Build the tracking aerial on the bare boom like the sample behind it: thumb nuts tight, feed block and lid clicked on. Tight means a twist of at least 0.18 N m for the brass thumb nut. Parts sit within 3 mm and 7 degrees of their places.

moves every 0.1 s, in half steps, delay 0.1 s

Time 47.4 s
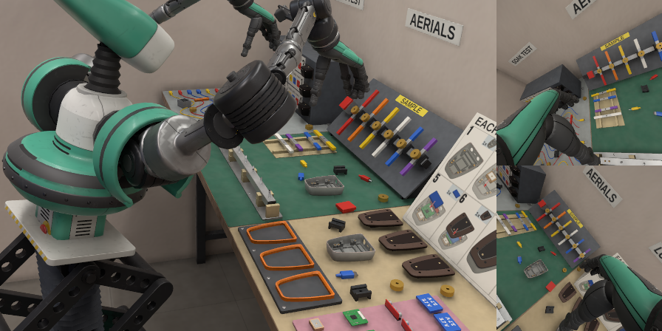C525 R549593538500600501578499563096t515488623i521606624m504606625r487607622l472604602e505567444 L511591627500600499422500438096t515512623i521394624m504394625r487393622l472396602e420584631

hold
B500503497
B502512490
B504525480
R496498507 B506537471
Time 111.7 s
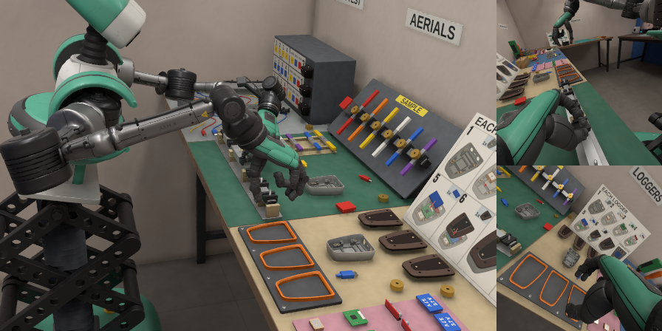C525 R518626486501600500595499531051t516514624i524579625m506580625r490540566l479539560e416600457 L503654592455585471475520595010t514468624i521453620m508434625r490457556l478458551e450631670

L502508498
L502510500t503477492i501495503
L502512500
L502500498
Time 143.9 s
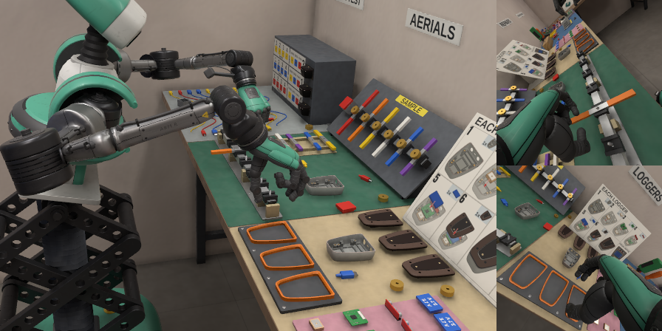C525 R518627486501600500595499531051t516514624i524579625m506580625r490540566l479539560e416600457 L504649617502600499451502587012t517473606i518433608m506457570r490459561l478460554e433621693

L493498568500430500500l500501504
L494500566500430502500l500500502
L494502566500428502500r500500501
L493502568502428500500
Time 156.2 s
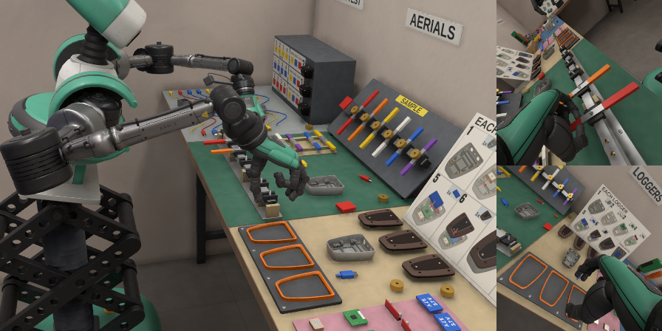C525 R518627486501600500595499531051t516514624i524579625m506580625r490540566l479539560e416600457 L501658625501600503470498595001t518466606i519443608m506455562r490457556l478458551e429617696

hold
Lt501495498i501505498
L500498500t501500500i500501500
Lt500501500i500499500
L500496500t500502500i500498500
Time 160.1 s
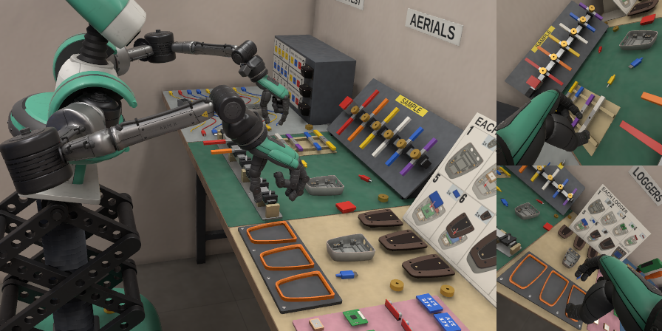C525 R518626486501600500595499531051t516514624i524579625m506580625r490540566l479539560e416600457 L525648645499600500400499509012t515472625i515434626m507457574r490460566l478461560e431607696

L522544518500446498500t500498500i500501500m499500500e525504480
L513540510500468498500i500499500
L504530503m500500501
L498518502
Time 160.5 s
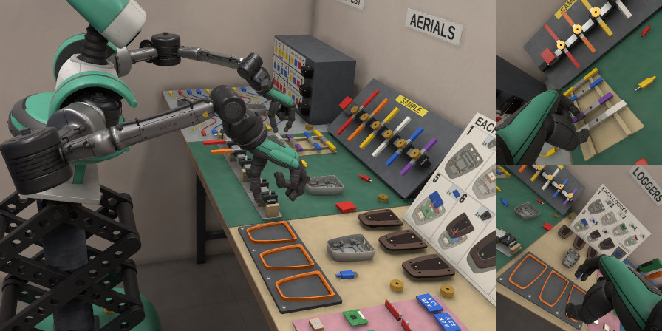C525 R518626486501600500595499531051t516514624i524579625m506580625r490540566l479539560e416600457 L530657648500600499404499472008t515470624i515437625m506457574r490460566l478461560e436608692

hold
hold
hold
L500502498
L500506498
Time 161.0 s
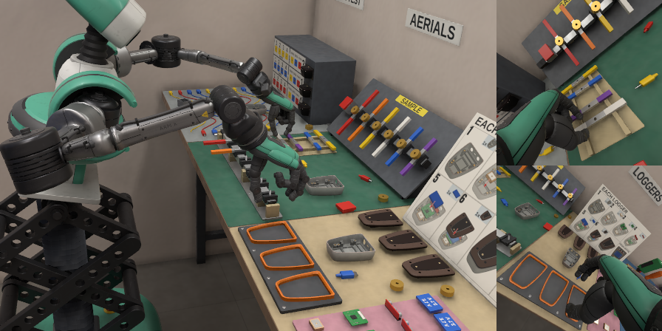C525 R518627486501600500595499531051t516514624i524579625m506580625r490540566l479539560e416600457 L529659649500600499404500471009t515471625i516436625m506457575r490460566l478461560e436609692

L500512500
L500518500
L500518500
L500516500
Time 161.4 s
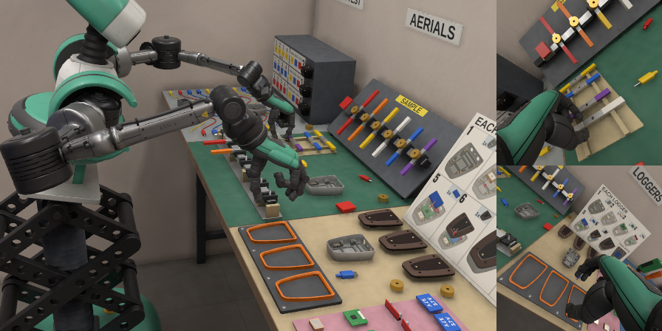C525 R518627486501600500595499531051t516514624i524579625m506580625r490540566l479539560e416600457 L530662648500600499404500471009t515471625i516436625m506457575r490460566l478461560e436611692

L500510500
L500506500
L500502500
hold
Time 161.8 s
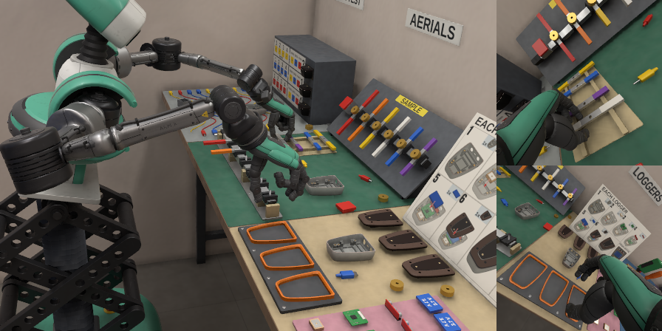C525 R518627486501600500595499531051t516514624i524579625m506580625r490540566l479539560e416600457 L530664648500600499404500471009t515471625i516436625m506457575r490460566l478461560e436612692

hold
Lt500496500i500503500
Lt500494500i500505500
Lt500494500i500505500
Lt500494500i501505500
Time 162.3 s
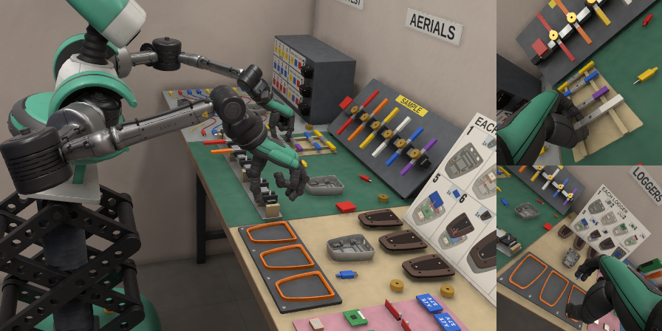C525 R518627486501600500595499531051t516514624i524579625m506580625r490540566l479539560e416600457 L530664648500600499404500471003t515466625i516439626m506457575r490460566l478461560e436612692

hold
Lt500493498i501507498m500500499
Lt501488495i502513495m500500497r500500497l501500497
Lt502483493i503517493
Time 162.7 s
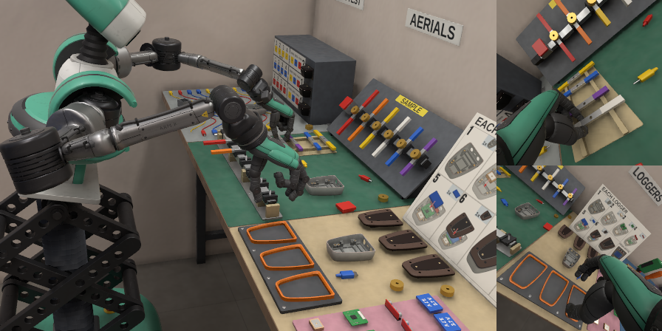C525 R518627486501600500595499531051t516514624i524579625m506580625r490540566l479539560e416600457 L530664648500600499404500471000t515464625i516441626m506457574r490460566l478461560e436612692

L498496500m500500497r500500497
L498480500t502482494i502517494m500500497r500500497l501499497
L499460496m500500497
L495452479500510500500m500500497r500500497l500500498
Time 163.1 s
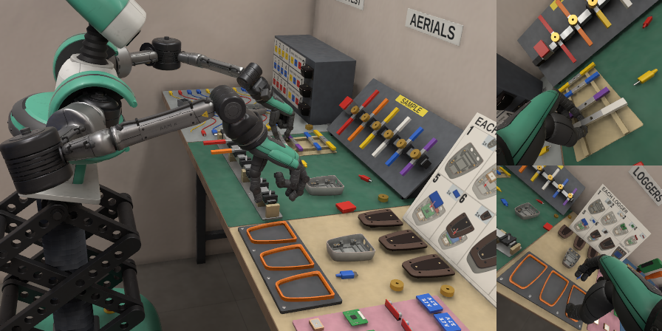C525 R518627486501600500595499531051t516514624i524579625m506580625r490540566l479539560e416600457 L530662648500600499404500471000t515463624i516442626m506457570r490460561l479460555e436611692

L492454460500522500500i503517493m500500497r500500497l500500498e505476497
L490464450502530500500
L488472448502536500500m500500497r500499498l500499498
L486478445500538502500
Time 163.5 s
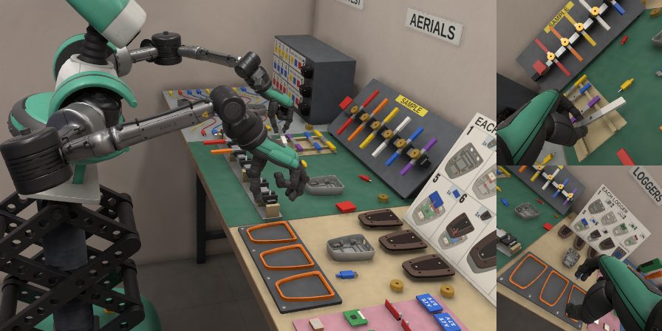C525 R518627486501600500595499531051t516514624i524579625m506580625r490540566l479539560e416600457 L528653640500600500401500488000t515464625i516442625m507456567r490460558l479460553e437607691

L487482443500538502500m500500497r500499498
L489486442500538500500
L489488444500538500500m500499498r499499499l500499499
L487490443500538500500
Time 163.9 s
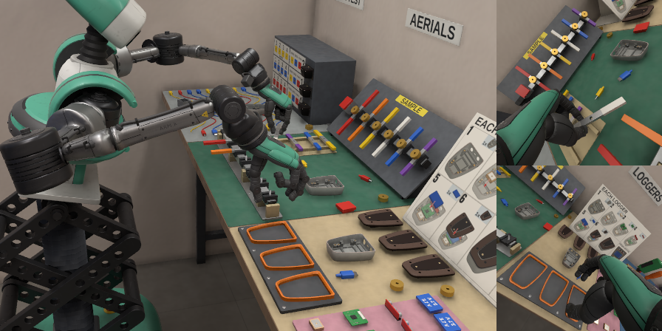C525 R518627486501600500595499531051t516514624i524579625m506580625r490540566l479539560e416600457 L525649628500600501401500516000t515464625i516442625m507456564r490459557l479459552e438607690

L487490443500538500500
L487490441498538500500e514496486
L487492441500538500500
L487494443500538500500
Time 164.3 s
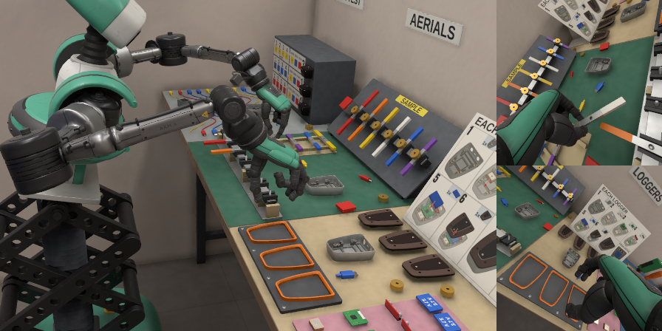C525 R518627486501600500595499531051t516514624i524579625m506580625r490540566l479539560e416600457 L522648616500600501410500543000t515464625i516442625m507455563r490458556l478458551e441607687

L487494443500538500500t503482493r500499499
L487494443500538500500
L487494441500538500500
L487496441500538500500
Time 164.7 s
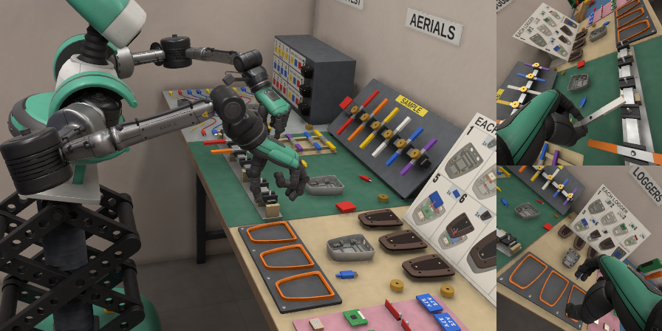C525 R518627486501600500595499531051t516514624i524579625m506580625r490540566l479539560e416600457 L520646603501600502425499567000t515463624i516442625m507455563r490457556l478458551e445608683

L487498441500538500500
L487496443500538500500
L487498443500536500500e522502465
L487498443498536500500
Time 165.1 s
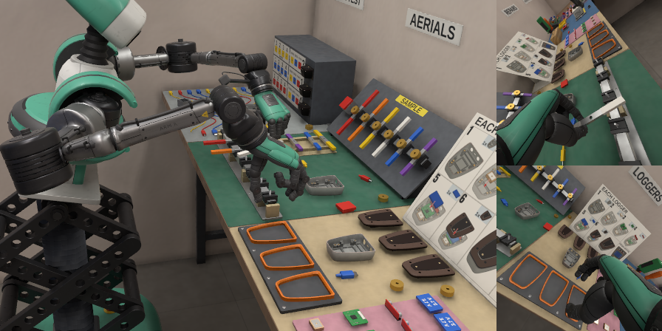C525 R518627486501600500595499531051t516514624i524579625m506580625r490540566l479539560e416600457 L517646591501600502447499585000t515463624i516442625m507455563r490457556l478458551e450609676

L487498441498536500500
L487504441500530500500
L488506446500520500500
L491512464500510500500
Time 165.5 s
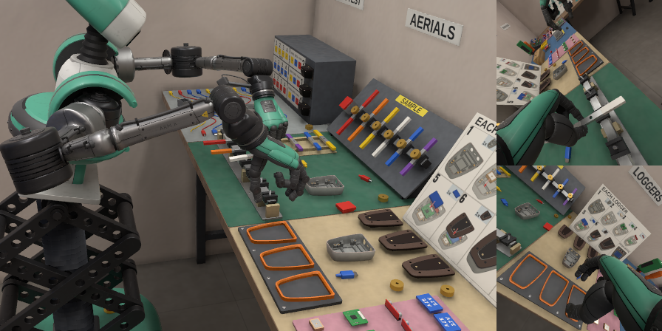C525 R518627486501600500595499531051t516514624i524579625m506580625r490540566l479539560e416600457 L514646579502600501468500595000t515463624i516442625m507455563r490457556l478458551e455611667

L496516485
L498512498
hold
hold
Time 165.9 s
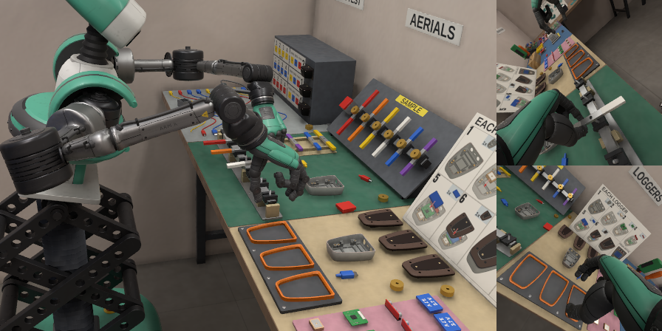C525 R518627486501600500595499531051t516514624i524579625m506580625r490540566l479539560e416600457 L513649575502600501471500596000t515463624i516442625m507455563r490457556l478458551e457612663

hold
L500500502498500500500
L499502504496498501500
L499504504496496501500
L500506502
